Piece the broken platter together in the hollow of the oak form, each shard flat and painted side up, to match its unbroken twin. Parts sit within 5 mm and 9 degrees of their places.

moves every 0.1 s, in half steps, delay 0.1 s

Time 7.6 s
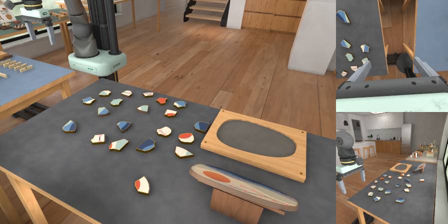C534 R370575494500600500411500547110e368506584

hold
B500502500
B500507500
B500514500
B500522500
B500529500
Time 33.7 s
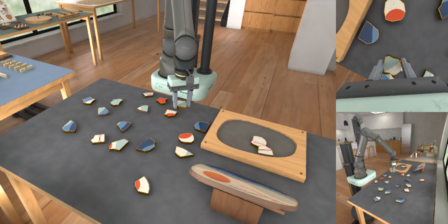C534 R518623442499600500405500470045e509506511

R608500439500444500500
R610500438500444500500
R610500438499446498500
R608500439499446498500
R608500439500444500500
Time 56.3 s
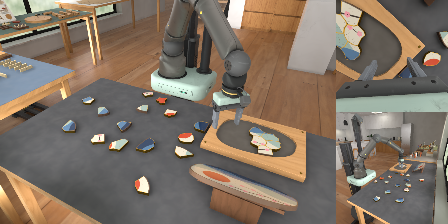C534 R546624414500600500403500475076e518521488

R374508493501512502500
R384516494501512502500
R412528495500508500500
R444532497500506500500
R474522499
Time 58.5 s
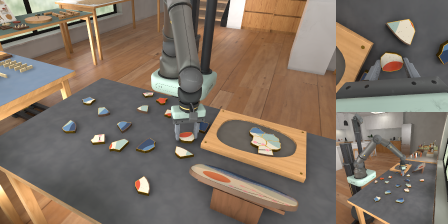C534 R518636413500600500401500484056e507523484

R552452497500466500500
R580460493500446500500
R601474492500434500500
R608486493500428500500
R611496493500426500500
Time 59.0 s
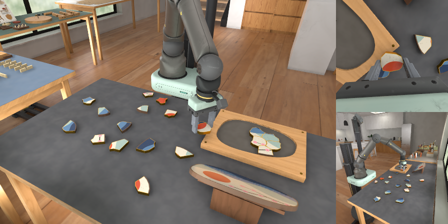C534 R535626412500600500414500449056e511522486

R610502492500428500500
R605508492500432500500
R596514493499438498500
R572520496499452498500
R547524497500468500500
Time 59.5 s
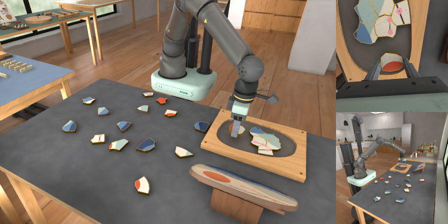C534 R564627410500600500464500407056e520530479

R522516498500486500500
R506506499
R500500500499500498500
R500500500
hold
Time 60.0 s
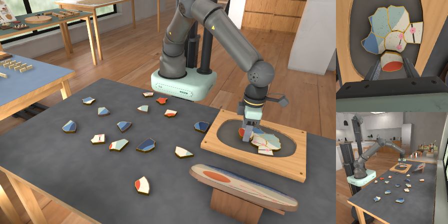C534 R570630410500600500478500402056e523533476

hold
hold
R500504500
R500510500
R500512500
R502508499
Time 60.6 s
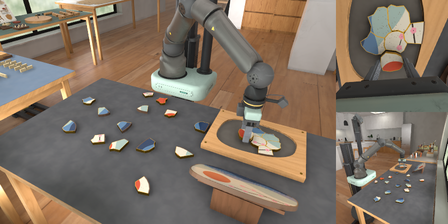C534 R570632410500600500478500402056e523534476

R503504501
R505504501
R503510501
R500516500
R500512500
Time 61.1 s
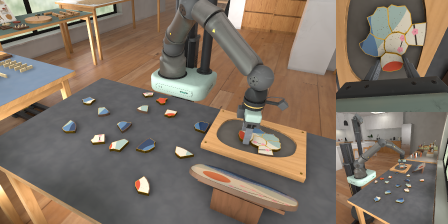C534 R571634410500600500478500402056e523534475

hold
hold
R500500500500500500510
R500500500500500500508
hold
hold
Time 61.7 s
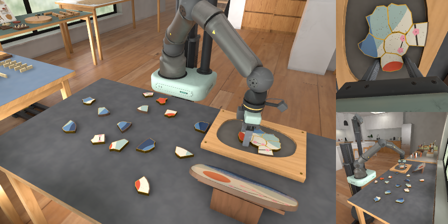C534 R571635410500600500478500402064e523535475

R500494500
R500484500
R493468500500502500500
R479456501
R449454501500504500500
R413460499500508500500
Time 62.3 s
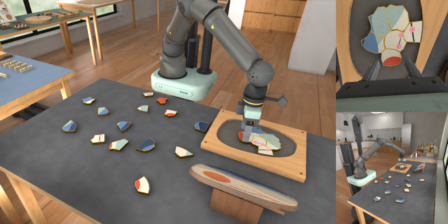C534 R569628410500600500477500403064e522532477

R386472501500510500503
R376486503500510500500
R372494501501510502503
R372498501501510502500
R372500501500510500500
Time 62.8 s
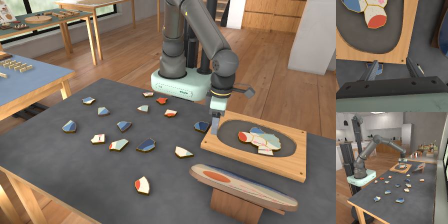C534 R539622410500600500469500405070e507523485

R370500502500512500500
R370500502500512500504
R372500501500510500500
R372500501500510500500
R372500501501510502500
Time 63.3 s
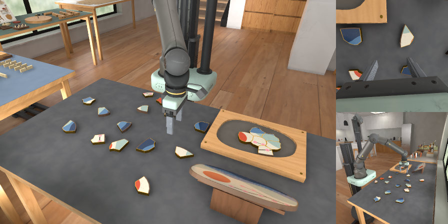C534 R503622410500600499460500409074e492521490

R370500502501510502503
R370500502500512500500
R372500501500512500500
R372504501500510500500
R376512500500510500500
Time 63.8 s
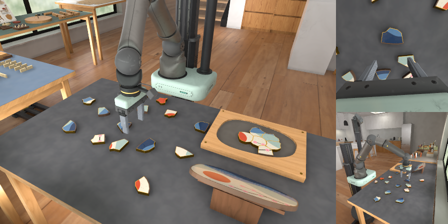C534 R468622411500600500450500413077e479524491

R382518502500510500500
R405530502500508500500
R436540502499506503500
R467534499
R488516500
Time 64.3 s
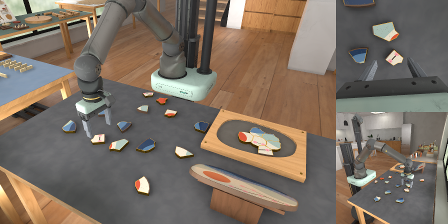C534 R440628411500600500444500417077e466532489

R498504501500500500500
hold
hold
R500516500
R500532500
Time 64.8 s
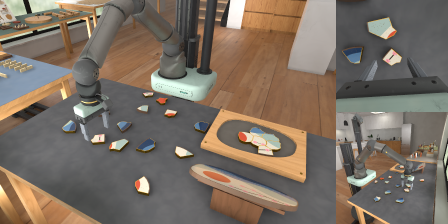C534 R439631411500600500443500418077e466533489

R500534500
R500526500
R500514500
R500506500500500500460
R500500500500500500460
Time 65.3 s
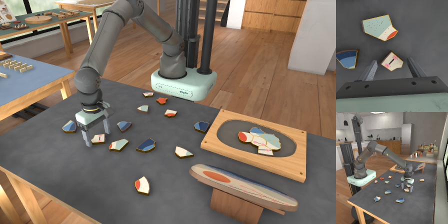C534 R439638411500600500443500418077e464536487

R500500500500500500460
R500500500500500500490
R500498500500500500490
R500490500500500500490
R502478499500502500500
R511460498500506500500
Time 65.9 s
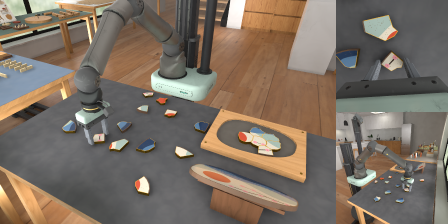C534 R439636411500600500443500418058e465536487

R527446498500512500500
R564446494500528500500
R598456487500544500500
R620470485500554500500
R627484486500558500500
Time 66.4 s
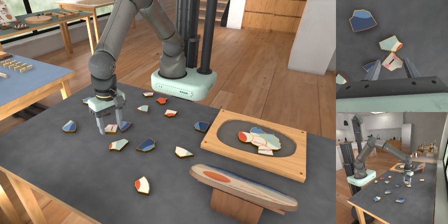C534 R455624409499600500424499435058e474528489

R629494485500560500500
R629500485502560499500
R629500485501560497500
R631500484499560498500
R631500484500560500500
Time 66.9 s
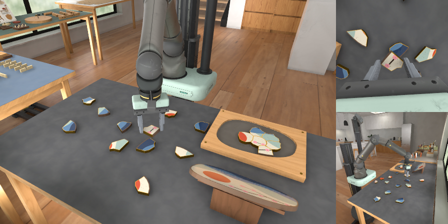C534 R494623405500600500400500492058e497523485

R629500485500560500500
R629500485500562500500
R629500485500560500500
R630500482500560500500
R631500484500560500500
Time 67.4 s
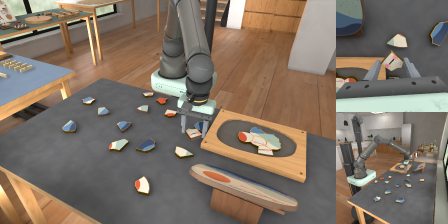C534 R526623401500600500409500542058e513525482

R631502484499560498500
R627504486499560498500
R624508485498558501500
R615516486500554500500
R587526489500542500500
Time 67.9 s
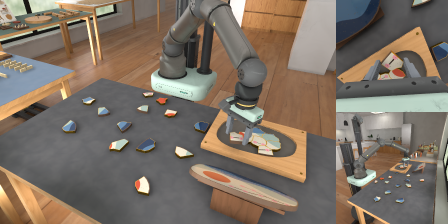C534 R564625396500600500450500586058e537537477

R554532493499526498500
R526520496499512498500
R506506499
hold
R498500501500500500500
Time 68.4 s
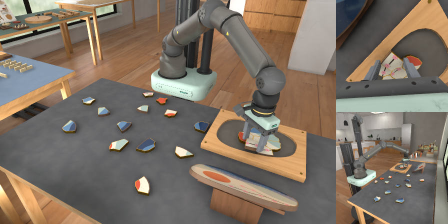C534 R572629395500600500461500592058e542542476

hold
R499506498
R499510498
R500512500
R501510502
R504506502
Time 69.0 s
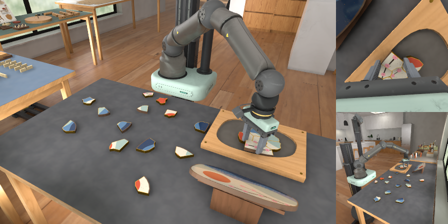C534 R572631395500600500461500592058e542543475

R505502504
R502502503
R500504500
hold
R500502500
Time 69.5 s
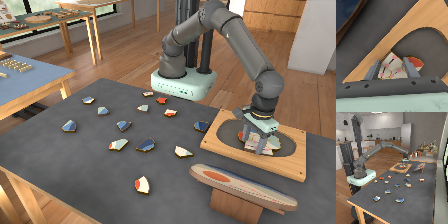C534 R572632396500600500461500592058e542543476

hold
hold
hold
R500500500500500500510
R500500500500500500508
hold
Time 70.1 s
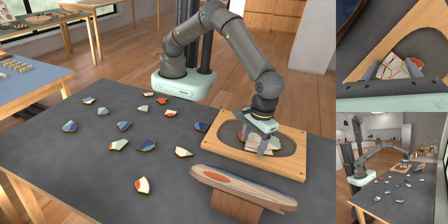C534 R572632396500600500461500592068e542543475

hold
R500494500
R500482500
R500470500
R500460500
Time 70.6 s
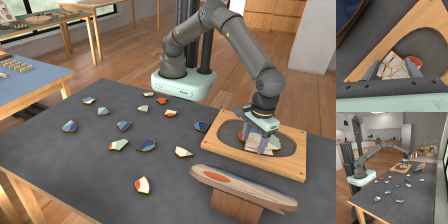C534 R572630396500600500461500592066e542542476

R500466500
hold
hold
hold
B500503500
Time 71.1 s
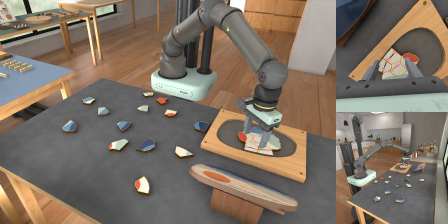C534 R572624396500600500461500592066e542540477

B500513500
R502500499 B500527500
B500540500
B500550500
B500557500
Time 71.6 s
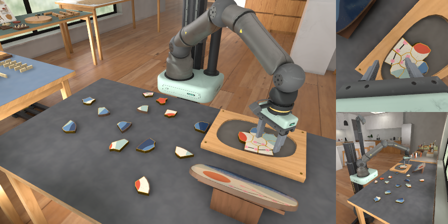C534 R584624390500600500461500592066e551540472

B500561500
B500560500
B500555500
B500546500
B500535500
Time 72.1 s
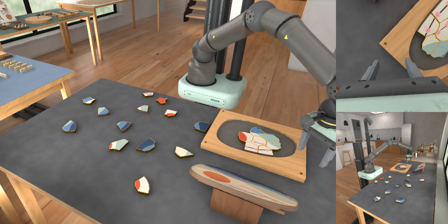C534 R612624375500600500461500592066e579540457

B500522500
B500509500
hold
hold
hold
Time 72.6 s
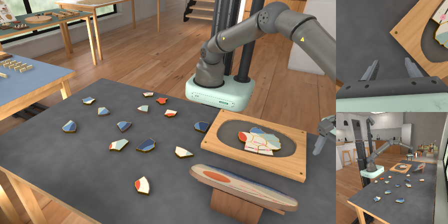C534 R619624371500600500461500592066e589540452

R500500500
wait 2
R480494517
R457486538500502500500
R432486558500504500500
R417492572500504500500
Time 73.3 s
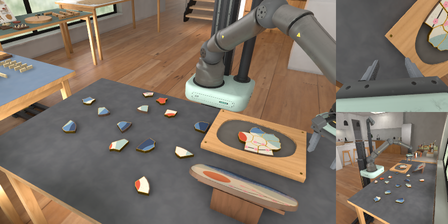C534 R615623375500600500461500592066e586535456

R406496581500504500500
R403498583500504500500
R401500584503504501500
R402500585503504501503
R402500585501504502500
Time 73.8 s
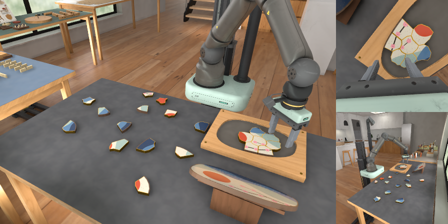C534 R589622396501600500465501594066e574516472

R399500585501504502500
R401500584500504500500
R402500585500504500500
R402500585503504501500
R403500583503504501500
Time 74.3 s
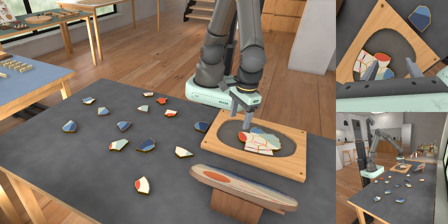C534 R560622422500600499469501595069e560504493

R403500583501506502500
R401500584
R401500584500504500500
R401500584502504499500
R404500584503504501500
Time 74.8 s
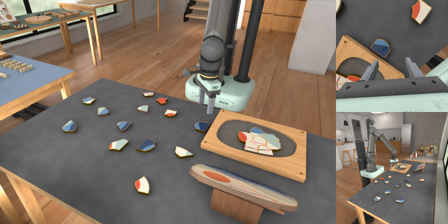C534 R535622443500600499473501596069e553500506

R403500583501504502500
R401502584501504502500
R401506584501506502500
R405514579
R414524571501504502500
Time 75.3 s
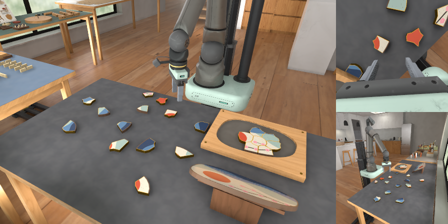C534 R506623468500600499477501597069e548499514

R437536550
R462540530
R482528513
R493510504
hold
